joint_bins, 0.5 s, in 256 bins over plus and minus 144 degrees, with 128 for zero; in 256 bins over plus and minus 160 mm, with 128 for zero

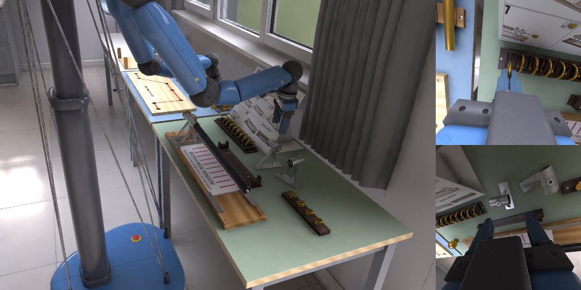R joints 0 26 79 10 -104 13, 595 -181 204, 2 17 -99, -19 -97 -17, 64. L joints 15 16 76 4 -80 -15, 565 327 100, 21 -2 -98, 0 -100 2, 6. Torso joints 763. Base. Camera -132 -1263 781, 36 81 -46, 92 -38 4

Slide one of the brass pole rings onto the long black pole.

136 116 139 153 131 153 174 129 120 147 146 114 133 0 128 128 128 128
